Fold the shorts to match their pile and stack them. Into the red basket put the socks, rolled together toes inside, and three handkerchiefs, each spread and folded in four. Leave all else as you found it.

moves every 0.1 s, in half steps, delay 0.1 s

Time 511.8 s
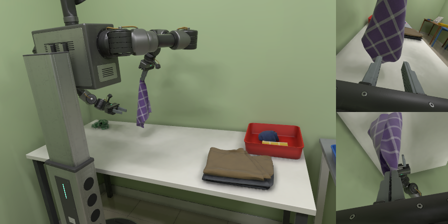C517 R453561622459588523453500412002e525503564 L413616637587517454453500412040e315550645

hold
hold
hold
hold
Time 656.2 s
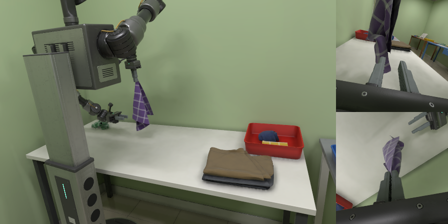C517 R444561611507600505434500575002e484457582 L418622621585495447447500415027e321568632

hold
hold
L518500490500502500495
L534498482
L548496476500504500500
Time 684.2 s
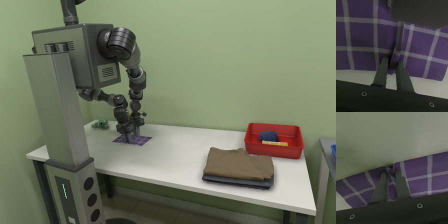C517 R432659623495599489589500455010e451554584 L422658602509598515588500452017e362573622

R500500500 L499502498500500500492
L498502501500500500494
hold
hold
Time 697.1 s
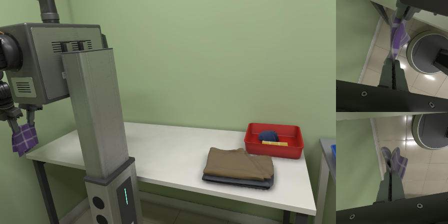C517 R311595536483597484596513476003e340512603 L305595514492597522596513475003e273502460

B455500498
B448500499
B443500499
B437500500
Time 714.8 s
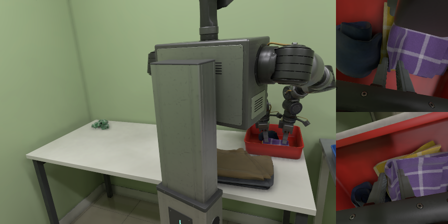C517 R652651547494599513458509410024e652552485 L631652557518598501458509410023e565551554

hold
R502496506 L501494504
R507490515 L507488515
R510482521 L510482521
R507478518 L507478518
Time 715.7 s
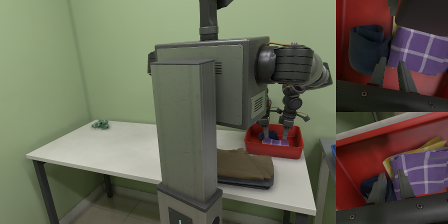C517 R654645551494599513458509410024e650548488 L633645561518598501458509410024e566547555

R497464497 L497464497
R498460494 L496462493
R496460493 L496460493503500500500
R496462493503500500500 L496462493e495462512
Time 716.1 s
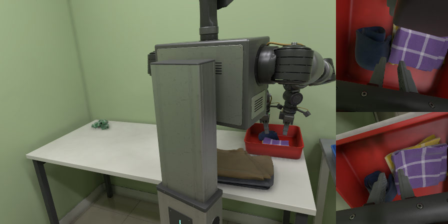C517 R653638551495599513458509410024e654543486 L633638560518598502458509410024e565541558

R495462494 L498462494
R496462493 L498462494
R499470496500500500500 L498470494
R499484498 L497484497
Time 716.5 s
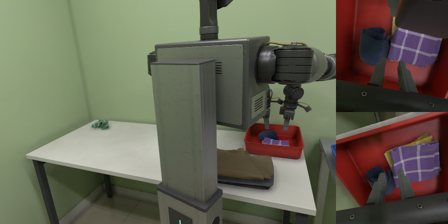C517 R653630550495599514458511410024e658539483 L632631559518598503458510410024e564535560

R499496498
hold
L500500500
R499504498500500500484 L500502500500500500484
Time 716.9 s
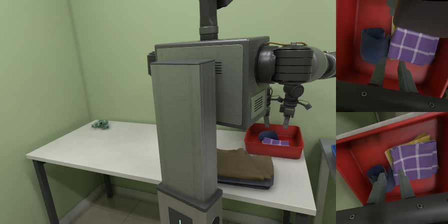C517 R653629549495599514458510410024e658539483 L632630559518598503458510410024e564534561

R499514496 L500514497
R499528496498500501500 L499528496
R500538494 L499536493497500500500
R500538494497500500500 L500538494
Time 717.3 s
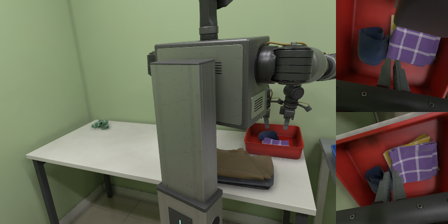C517 R653633549494599513458510410005e657540483 L632633558518598503459510410006e564536560

R500538494497500500500 L499538493498500501500
R498536494 L499536493498500501500
R499536493498500501500 L499536493
R499538493498500501500 L499538496498500501500
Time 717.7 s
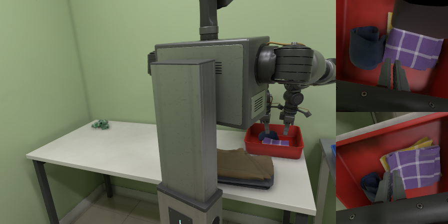C517 R652640548494599512458508410005e655545484 L632640557517598501458508409006e565542557

R500538497 L500538497
R501536502 L501534502
R501534502 L501534502
R501532504 L501534502
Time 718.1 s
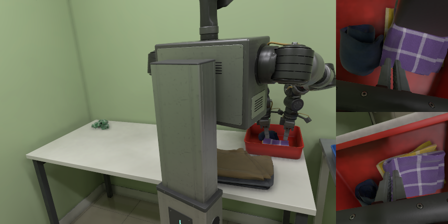C517 R653648547493599511458507410005e653550485 L632648557517599500458507409006e566548553

R504530507498500501500 L502530506497500500500
R505526512 L504526515
R507522515497500500500 L506522516498500501500
R506520516 L507520515498500501500
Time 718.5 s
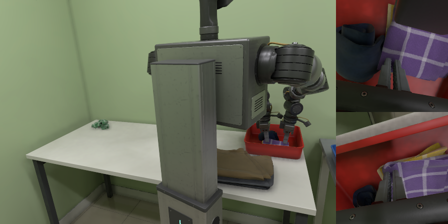C517 R653654549492599510458506409005e647554489 L633654558517599499458506409006e567554548

L506510508
R501504504500500500500
hold
hold
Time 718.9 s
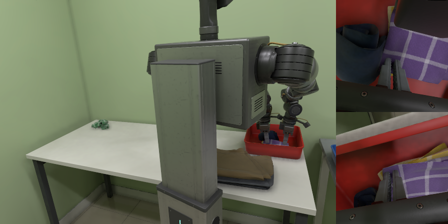C517 R654656550492599509458505409005e639557493 L633656560516599498458505409006e570558541

hold
hold
R500498500
R500496500 L500496500
R499470498502500499500 L497472500502500499500
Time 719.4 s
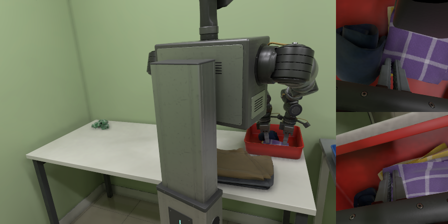C517 R654655551492599509458505409005e639557493 L634655560516599498458505409006e569558541

R499438496503500497500 L497440500503500497500
R497416490e585434455 L494416492e476420583
R489418481504500499500 L489416478504502499500e477422566
R482420473 L482420473e481430552
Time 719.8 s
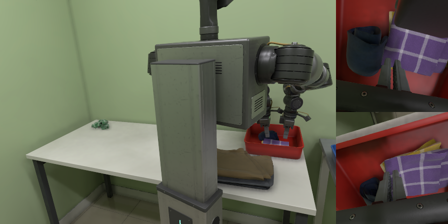C517 R654644549494599511458507410005e650550488 L633644559517598500458507409006e566549553

R484422472503500500500 L482424473502500499500
R484424474503500500500 L484424474502500499500
R485428476 L484428474502500499500
R489448483502500499500 L489450483
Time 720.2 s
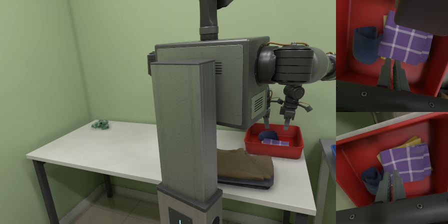C517 R650627544495599514458510410005e662538478 L629627553519598503458511410006e562534563

L494478492
hold
hold
hold
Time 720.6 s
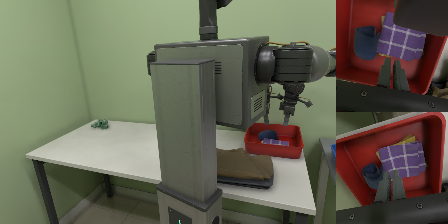C517 R650624543495599514458511410005e664536476 L629624552519598503458510410006e561532564

hold
hold
R497498497 L499500498
L499500498
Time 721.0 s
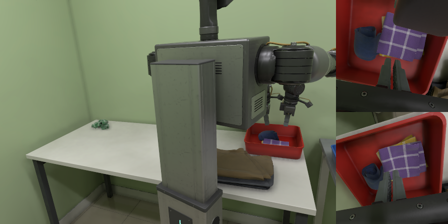C517 R649624542495599514458511410005e664536476 L629624552519598503458510410006e561532564

hold
hold
hold
R478490471501506502522 L475490479501504502534
R457480439501512504500 L448480460501508502500
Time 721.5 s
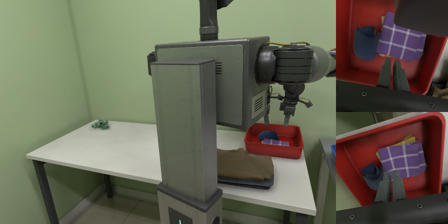C517 R649624542495599514458511410005e664536476 L629624552519598503458510410006e561532564

R443474420501516504500 L431472446501512502500e473474533
R443472420503518503500e530494451 L429472447501512502500e475472532
R442474421503518503500e525476461 L429474447501512502500e481474524
R444476424501516504500e520472468 L429478453500514503500e481478521
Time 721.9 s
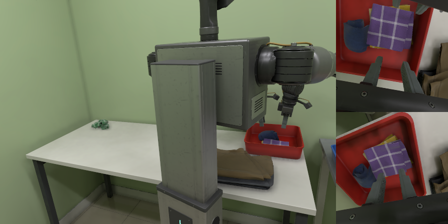C517 R639619527495599516448511416027e671535465 L615619542518598503451511413040e555526571

R450486427501510510500e520484462 L419486469500520503500
R458494434502506514500 L410492489501524504500
R462500436501504517500 L402500499501528504500
R464500439501502517500 L402500501501528504500
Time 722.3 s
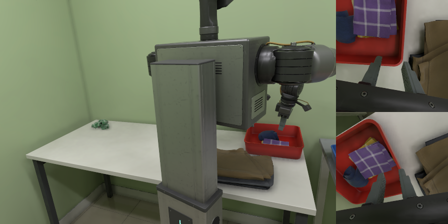C517 R630617513490598518441509420027e676534456 L599617537517599501440511421040e548524577

R465500440503502519500 L399500501501530504500
R464500439503502519500 L399500501501530504500
R464500439503504519500 L401500500501530504500
R467500442501504517500 L406500500501526504500e458492525
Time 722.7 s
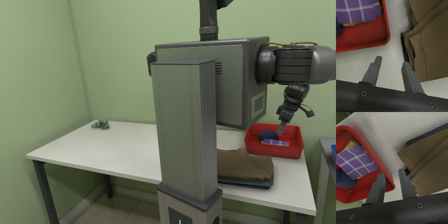C517 R623617501479596520439503421027e680538444 L580617537515599499425510435040e538524584

R478500461e508518460 L440500500501516504500e476492515
L474500501
R499500498 L497502500500502503500
hold
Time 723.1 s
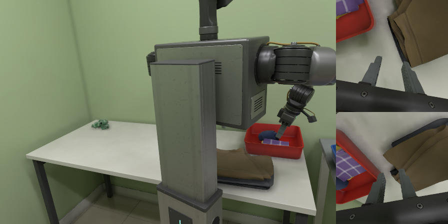C517 R619617495473594521438500422027e680540439 L569617537513599498419509443040e534523586

hold
hold
L499498498
R500490500e500492497 L500490500e497490500
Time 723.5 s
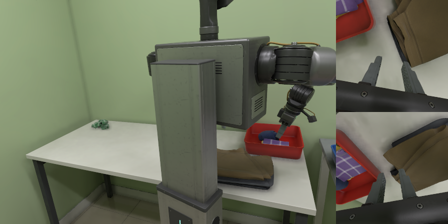C517 R619617495473594521438500422027e680540439 L569617537512599498418509443040e535523586

R500476500e500478497 L500476500e497476500
R500460500e500460497 L500460500e498460501
R499450498e502450499 L499450498e498450501
R499438498e502442499 L499438498e498440501
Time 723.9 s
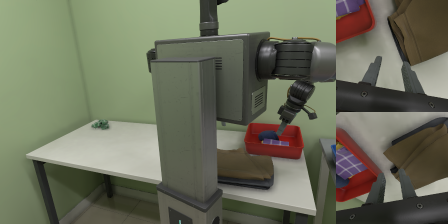C517 R619611495473594521438500422027e680533439 L569611537512599498418509443040e534516586

R500436500e502440499 L500436500e498438501
R500444500e502444499 L500444500e498444501
R500450500e500448500 L501450502e498448501
R500452500e500452500 L500452500e498452501
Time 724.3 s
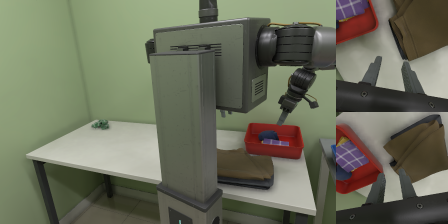C517 R619600495473594521438500422027e680524439 L569601537512599498418509443040e534507586

R498456501e499456498 L500456500e500456500
R500472500e499470498 L499472498e500472500
Re499488498 Le500488497
hold
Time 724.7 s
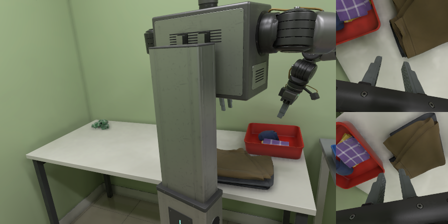C517 R619592495473594521438500422027e680516439 L569592537512599498418509443040e534498586

hold
L501498502
hold
hold
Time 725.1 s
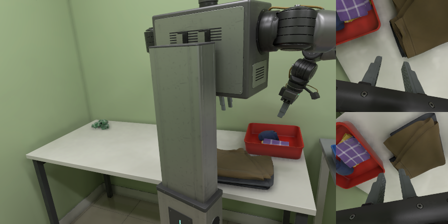C517 R619592495473594521438500422027e680516439 L570592537512599498418509443040e534498586

B499500504
B498500513
R498500501 B496500525
B494500536
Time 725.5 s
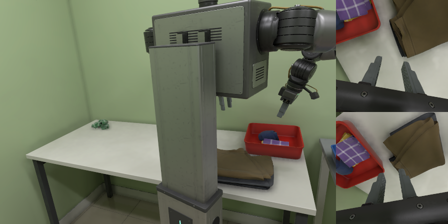C517 R619592496473594521439500421027e680516440 L568592537512599498419509442040e532498586

L496500501 B492500546
R496498501 B491500555
R496498501500498500500 L494500500 B490499564
B488499571
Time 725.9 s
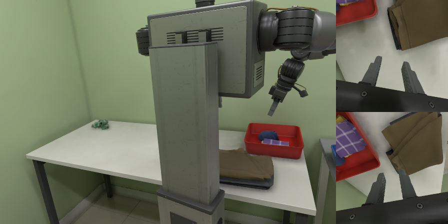C517 R610592505471594517449500414027e678516457 L555593539512599500427509432040e513498583

B487499576
B486499580
L499498498 B487499582
B486499584
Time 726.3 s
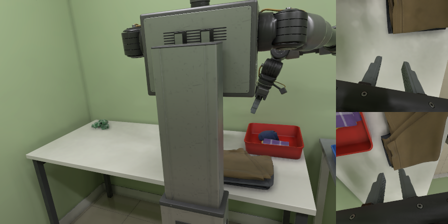C517 R593592517467594510470500405027e669516485 L531593538512599502443509418040e482498573

B486499583
B486499580
B487499576
B489499570
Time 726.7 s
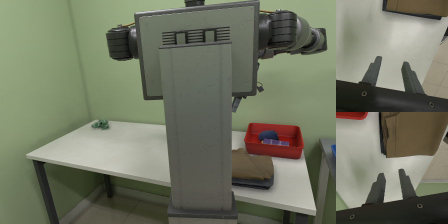C517 R568592526466594501496500400027e649516519 L504593531511599505467509406040e443498548

B490499562
B491499555
B492499545
R503500500 B494500535
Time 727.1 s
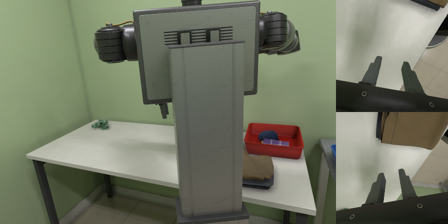C517 R553592528466594496512500401027e636516532 L488592523510599507482509402040e429498533

L503500500 B496500525
R504500499 B498500514
L504500502 B499500507
R503502500500502500500 B500500509
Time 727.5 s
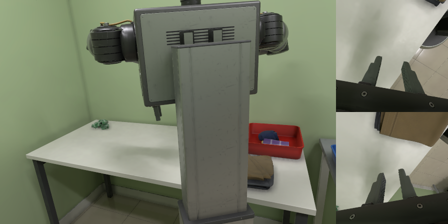C517 R546592528467594493520500402027e628516538 L482592518509599508490509401040e421498524

B500500518
L497500500 B500500529
R494498500 B500500539
B500500549
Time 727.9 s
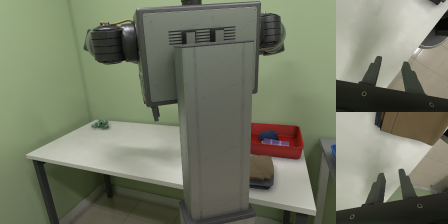C517 R542593530467594492523500403027e623516543 L478592516509599508494509401040e417498519

L496500498 B500500557
B500500563
B500500570
B500500577
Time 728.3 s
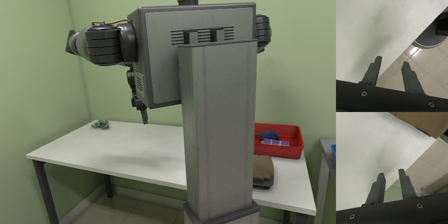C517 R522592531469594486541500409027e597516562 L462593507507599510513509401040e401498495

R499500498500498500500 B500500580
R496500498 B500500582
B500500585
B500500585
